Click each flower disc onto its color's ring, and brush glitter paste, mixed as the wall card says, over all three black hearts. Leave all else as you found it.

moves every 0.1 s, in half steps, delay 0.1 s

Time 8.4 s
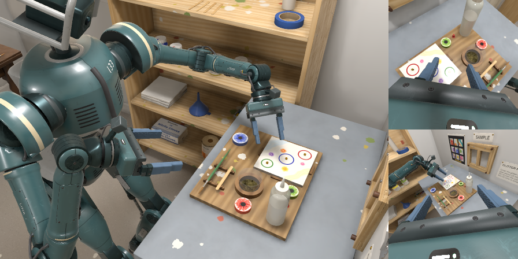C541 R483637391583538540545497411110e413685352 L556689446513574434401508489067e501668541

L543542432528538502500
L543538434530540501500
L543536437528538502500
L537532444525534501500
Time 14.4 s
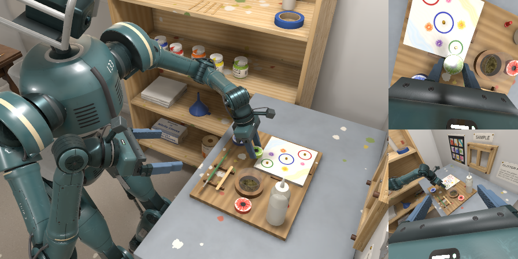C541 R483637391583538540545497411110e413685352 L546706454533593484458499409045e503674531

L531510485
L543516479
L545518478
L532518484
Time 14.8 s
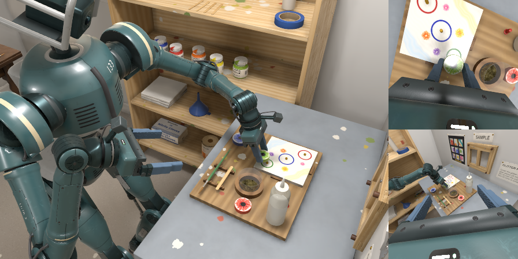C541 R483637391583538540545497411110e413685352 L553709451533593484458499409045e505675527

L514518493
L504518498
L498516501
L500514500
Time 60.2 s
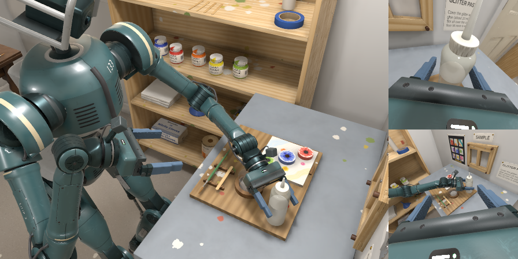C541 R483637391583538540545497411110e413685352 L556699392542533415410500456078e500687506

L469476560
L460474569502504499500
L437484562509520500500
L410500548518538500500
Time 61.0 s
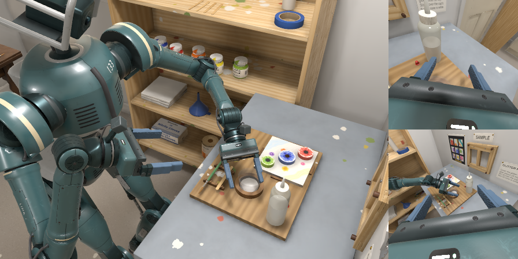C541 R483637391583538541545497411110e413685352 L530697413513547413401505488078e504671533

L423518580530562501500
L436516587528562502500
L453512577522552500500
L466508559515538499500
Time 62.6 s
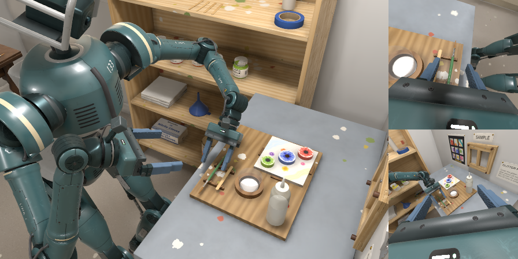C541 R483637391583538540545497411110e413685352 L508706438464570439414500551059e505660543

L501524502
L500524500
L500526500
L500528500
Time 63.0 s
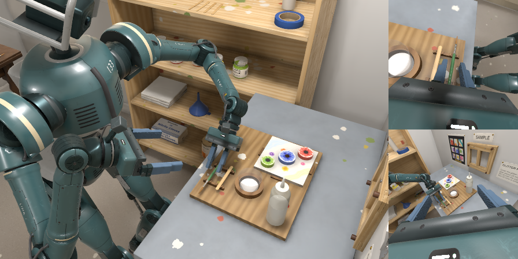C541 R483637391583538540545497411110e413685352 L509711439464570439414500551029e504661542

L500528500
L500518500
hold
hold
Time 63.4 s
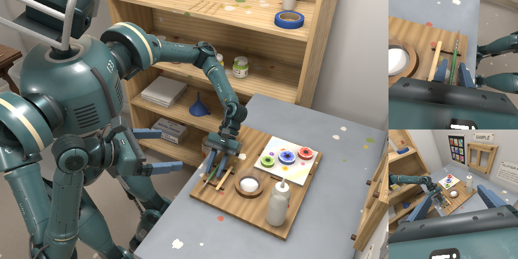C541 R483637391583538540545497411110e413685352 L509716439464570439414500551029e503664542

L500500500
L500500500500502500472
hold
hold
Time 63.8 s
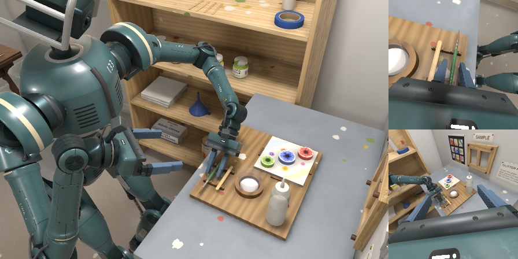C541 R483637391583538540545497411110e413685352 L509716439464570439414500551025e503664541

hold
hold
hold
L500496500
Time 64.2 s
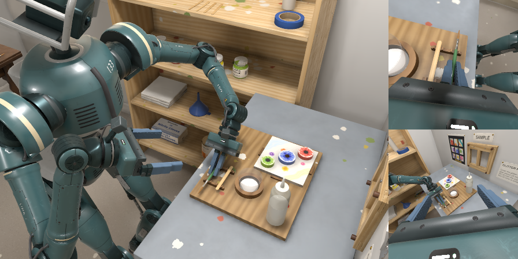C541 R483637391583538540545497411110e413685352 L509716439463570439414500552008e503664541

L500472500
L503448501502502499500e511472504
L514436497512510492500
L527436496523522484500
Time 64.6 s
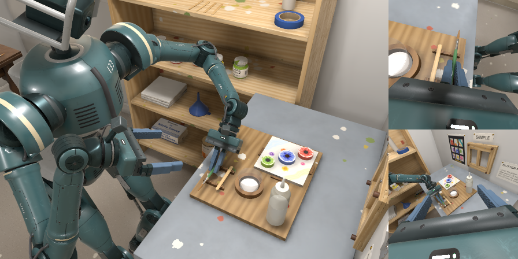C541 R483637391583538541545497411110e413685352 L509710439464571439414500552008e504661542

L539442492532530475500
L542450491538536468500
L543456488538538464500
L542456486537538462500
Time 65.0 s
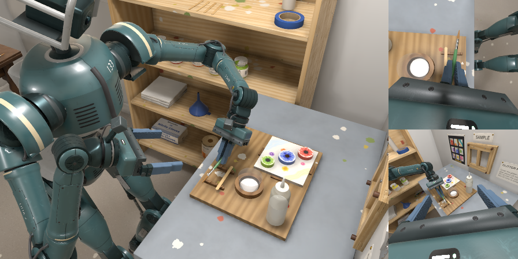C541 R483637391583538540545497411110e413685352 L516699437467587463427501568008e513656530

L542458486533538459500
L539458483531538458500
L536462482525538456500
L533464481522538454500
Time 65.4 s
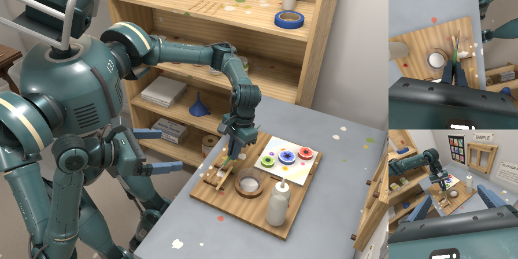C541 R483637391583538540545497411110e413685352 L525690434489599492449501586008e521648512

L530466483519538453500e510454457
L530468483518538451500e508444467
L528472484513538449500e505452478
L523476484508538449500
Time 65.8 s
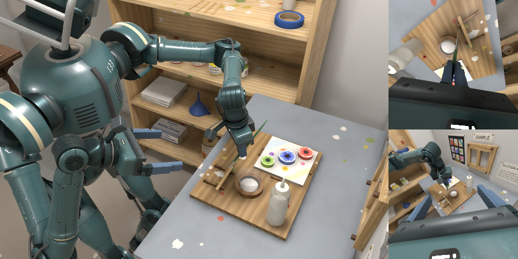C541 R483637391583538540545497411110e413685352 L531683430523597505475501597008e523638502

L520480486505538451500
L519484489503538452500
L515488490500530460500
L511492495498522470500
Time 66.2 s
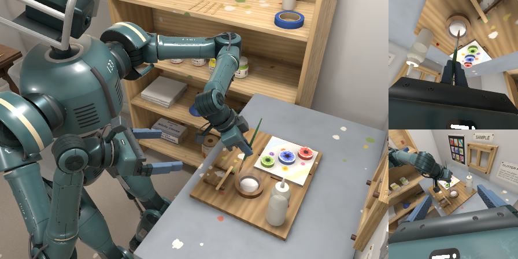C541 R483637391583538541545497411110e413685352 L536678427557582497503501600008e523634501

L507496496498514483500
L504498498500508491500
hold
L500500500499502498500
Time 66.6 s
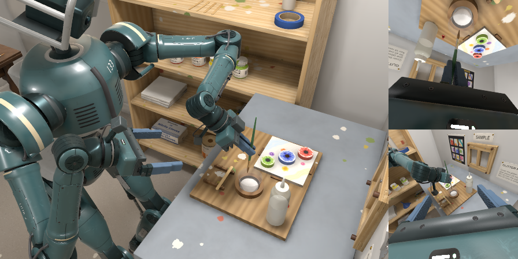C541 R483637391583538541545497411110e413685352 L537677426568573489515501599008e523633503

hold
hold
hold
L503520501
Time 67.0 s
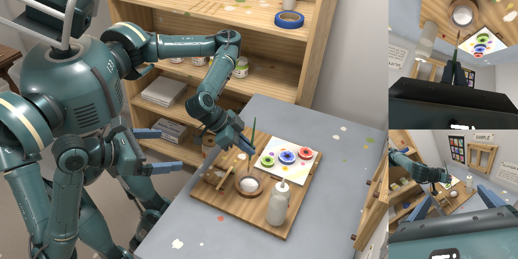C541 R483637391583538541545497411110e413685352 L537677426568572488516501599008e523633504

L505540502500498500500
L508560503
L509568500502498499500
L507560501
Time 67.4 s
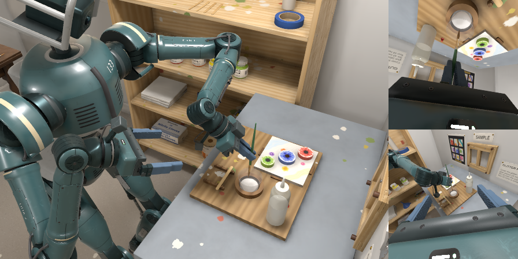C541 R483637391583538540545497411110e413685352 L538684426569572489515501599008e523637504

L502540499
L496520497
L495506494
L502500490
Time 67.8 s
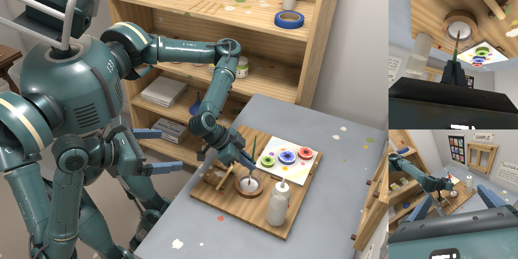C541 R483637391583538540545497411110e413685352 L539693426569572490515500599008e523641502

L511500490
L518500500
L519498511
L509498522
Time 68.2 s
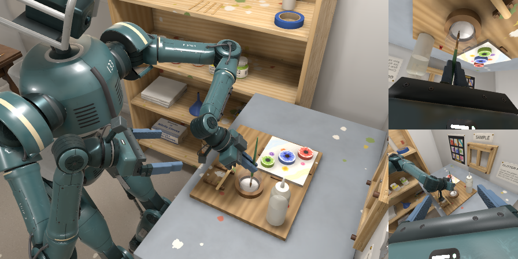C541 R483637391583538540545497411110e413685352 L540694425569572490515500599008e523641502

L495500527
L480500523
L470500512
L468500493
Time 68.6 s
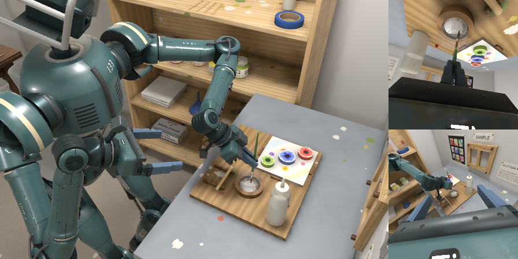C541 R483637391583538541545497411110e413685352 L540693430569572489515500599008e523641506

L472502476501500502500
L487500464
L508500463
L529500473
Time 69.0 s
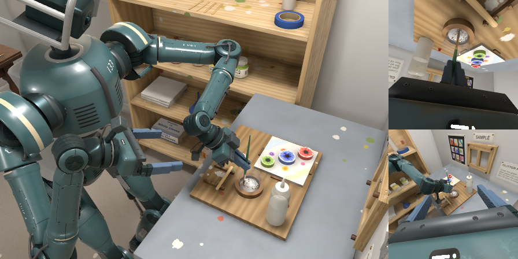C541 R483637391583538540545497411110e413685352 L535694426568572490515500599008e523641501

L539500488
L538498510
L530498530
L510500539
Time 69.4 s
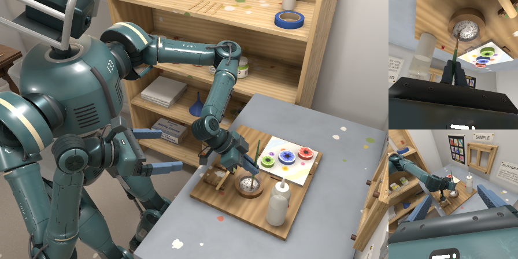C541 R483637391583538540545497411110e413685352 L542693423568572490515500599008e523641500

L491500540
L471500527
L460500513
L460502491
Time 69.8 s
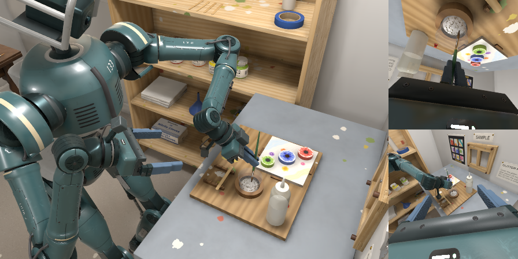C541 R483637391583538541545497411110e413685352 L541693430568572489515501599008e522640508

L470502470
L491500458
L509500460
L529498473
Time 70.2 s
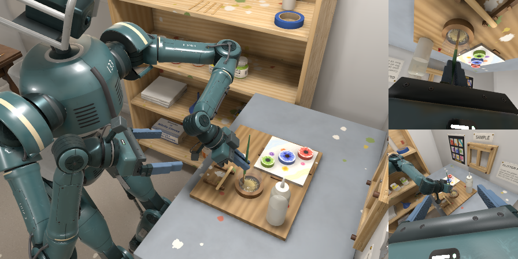C541 R483637391583538540545497411110e413685352 L535694426568572490515500599008e523641501

L541498489
L540498509
L530500530
L509500540
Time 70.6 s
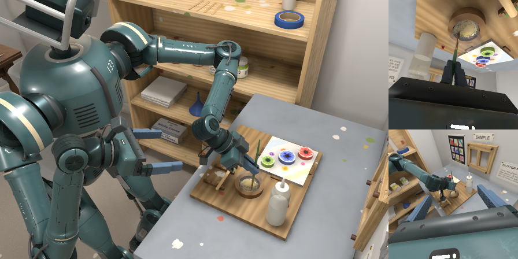C541 R483637391583538540545497411110e413685352 L542693423568572490515500599008e523641500

L489500541
L471500527
L461502512
L462502490
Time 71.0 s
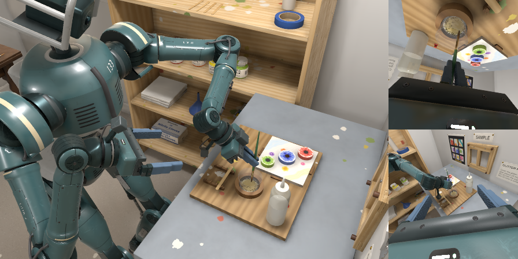C541 R483637391583538541545497411110e413685352 L541693430568572489515501599008e522640507

L470500470
L489500459
L509500460
L529500473
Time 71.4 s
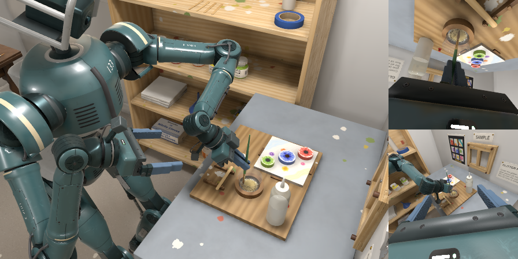C541 R483637391583538540545497411110e413685352 L535693426568572490515500599008e523641501

L541498489
L541498511
L530500530
L508500539
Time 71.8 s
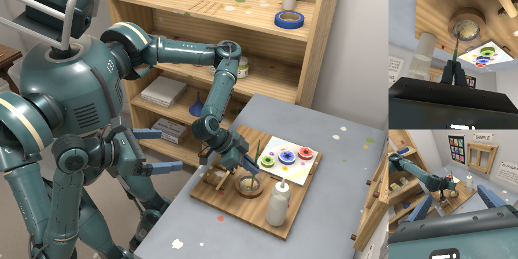C541 R483637391583538540545497411110e413685352 L542693423568572490515500599008e523641500

L488500539
L471500527
L461502512
L463500489
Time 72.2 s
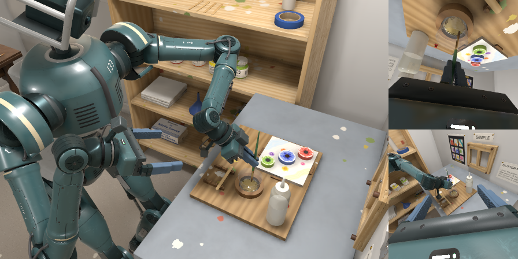C541 R483637391583538541545497411110e413685352 L540693430568572489515501599008e522640507

L473500471
L493500463
L510500466
L527500478
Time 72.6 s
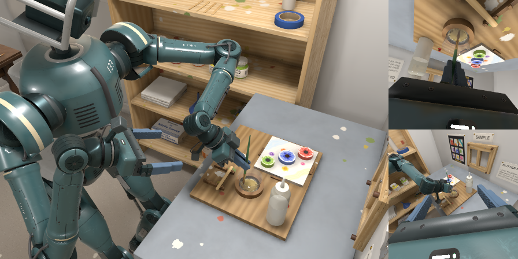C541 R483637391583538540545497411110e413685352 L535693426568572490515500599008e523641501

L534500492
L529500510
L520498523
L506500530
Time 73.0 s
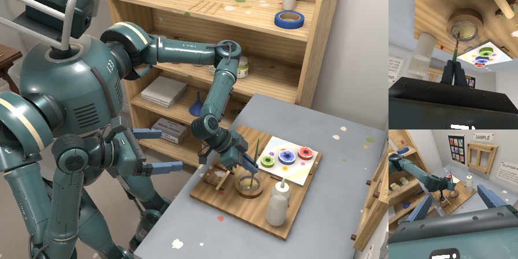C541 R483637391583538540545497411110e413685352 L541694424568572490515500599008e523641501

L496500533
L479500526
L467500514
L463502493
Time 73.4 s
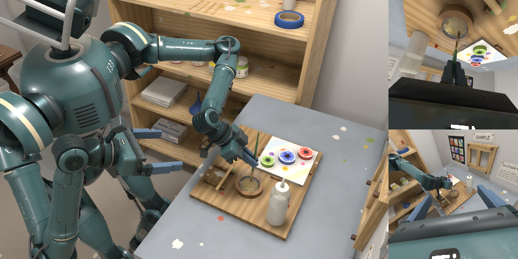C541 R483637391583538541545497411110e413685352 L540693430568572489515500599008e523640507

L469502477
L482500477
hold
hold
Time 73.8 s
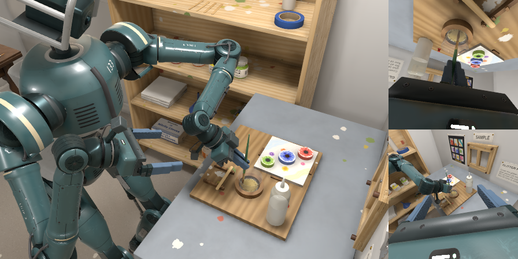C541 R483637391583538540545497411110e413685352 L534694427568572490515500599008e523641502

hold
hold
hold
hold
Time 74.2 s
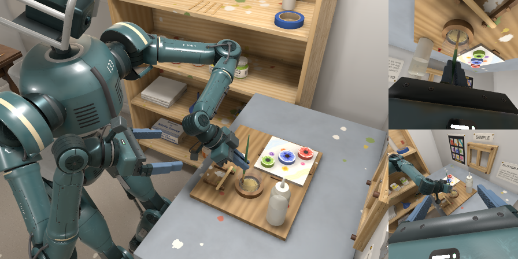C541 R483637391583538540545497411110e413685352 L534693427568572490515500599008e523641502

hold
L507500483
L517500467
L530500470
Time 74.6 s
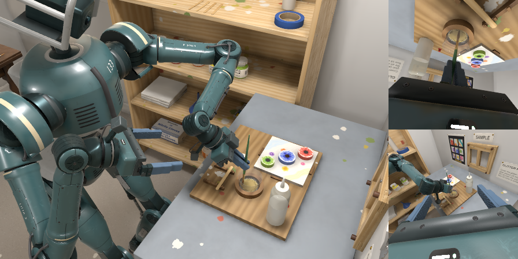C541 R483637391583538540545497411110e413685352 L535693426568572490515500599008e523641501

L539500488
L539500512
L530500530
L510500539
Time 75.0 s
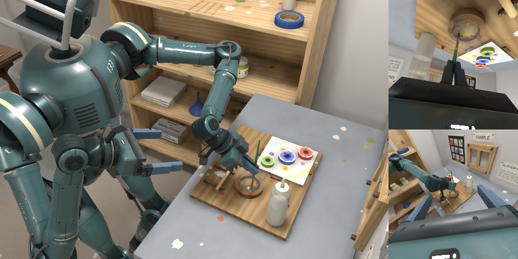C541 R483637391583538540545497411110e413685352 L542694423568572490515500599008e523641500

L489500541
L471500527
L459500511
L459500489
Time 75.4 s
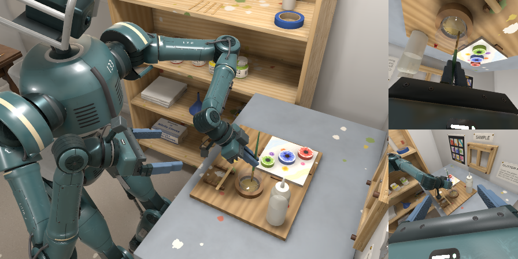C541 R483637391583538541545497411110e413685352 L541693430568572489515501599008e522640508

L471500472
L491500460
L511500459
L528500471
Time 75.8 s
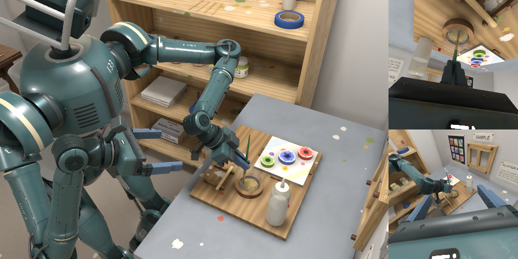C541 R483637391583538540545497411110e413685352 L535693426568572490515500599008e523641501

L539500490
L539500512
L532500529
L510500539
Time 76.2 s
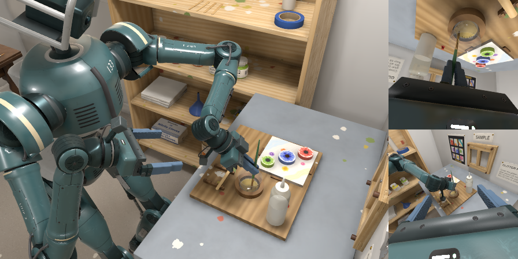C541 R483637391583538540545497411110e413685352 L542694423568572490515500599008e523641500

L489500541
L469500528
L461500512
L462500490
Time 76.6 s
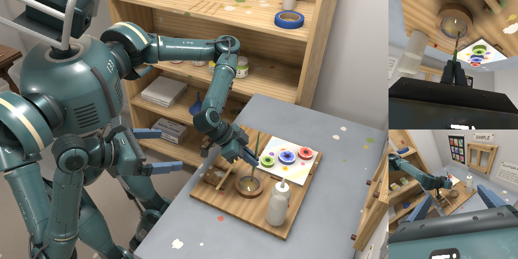C541 R483637391583538541545497411110e413685352 L540693430568572489515501599008e522640507

L470500470
L489500459
L509500460
L529500473
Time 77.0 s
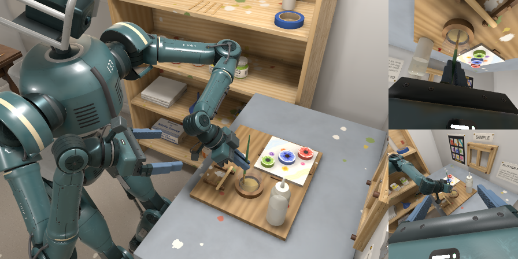C541 R483637391583538540545497411110e413685352 L535693426568572490515500599008e523641501

L539498490
L537498511
L527500527
L506500535
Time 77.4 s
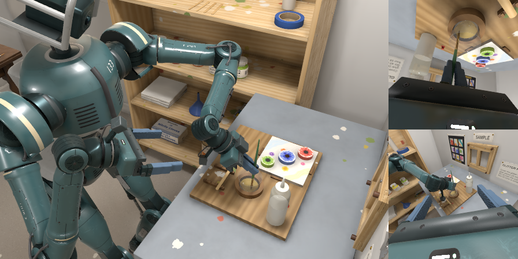C541 R483637391583538540545497411110e413685352 L541693423568572490515500599008e523641500

L490500534
L477500520
L471502505
L475502490
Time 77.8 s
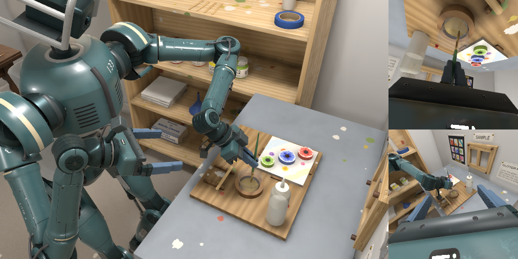C541 R483637391583538541545497411110e413685352 L540693429568572489515500599008e523641506

L484500481
L495500476
L504500476
L515500481
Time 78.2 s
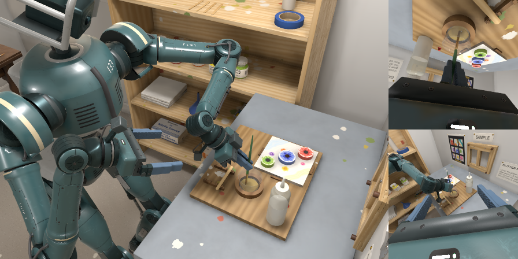C541 R483637391583538540545497411110e413685352 L537693426568572490515500599008e523641502

L526498489
L529498504
L525500519
L510500530
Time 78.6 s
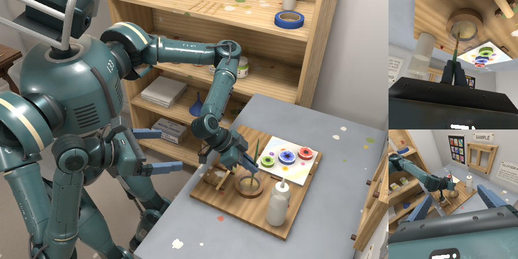C541 R483637391583538540545497411110e413685352 L541693424568572490515500599008e523641501

L493500535
L476500528
L464500513
L463500492
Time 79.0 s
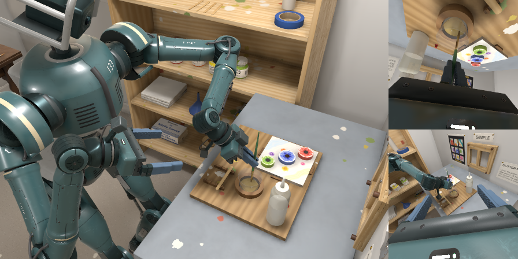C541 R483637391583538541545497411110e413685352 L540693430568572489515500599008e522640507

L469502473
L490502461
L511500459
L531498472
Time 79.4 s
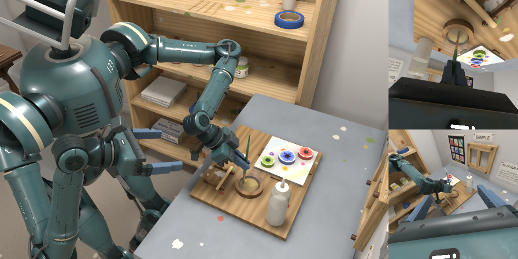C541 R483637391583538540545497411110e413685352 L535694426568572490515500599008e523642501

L539498488
L538500510
L530500530
L510500539
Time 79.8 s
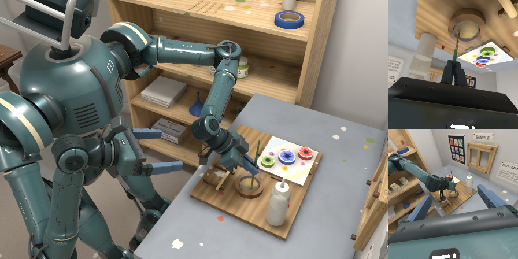C541 R483637391583538540545497411110e413685352 L541693423568572490515500599008e523641500

L489500541
L471500527
L461500512
L462500490
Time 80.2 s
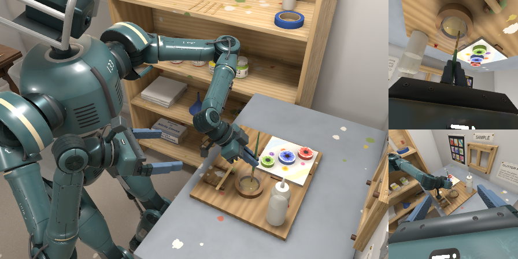C541 R483637391583538541545497411110e413685352 L541693430568572489515501599008e522640507

L468500476
L482500477
L493500490
hold
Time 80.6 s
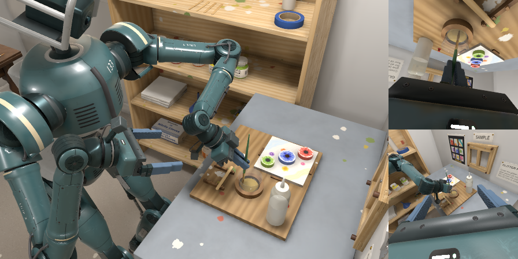C541 R483637391583538540545497411110e413685352 L534693427568572490515500599008e523641502

hold
L513482498
L523460498
L524434499
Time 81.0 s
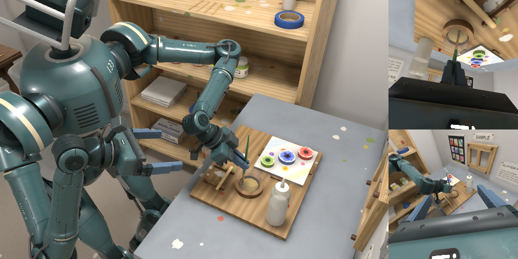C541 R483637391583538540545497411110e413685352 L535692427568572490515500599008e523641502

L519422506
L527442529
L545474556
L558498572
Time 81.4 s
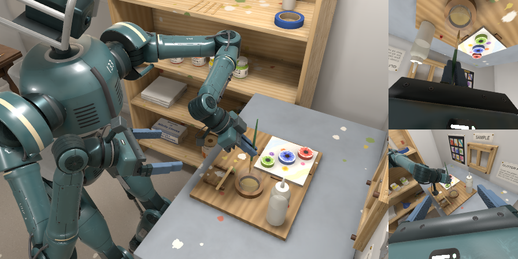C541 R483637391583538541545497411110e413685352 L540679429568572489515500599008e523634507

L559506576
L553518568
L542528555
L530532539
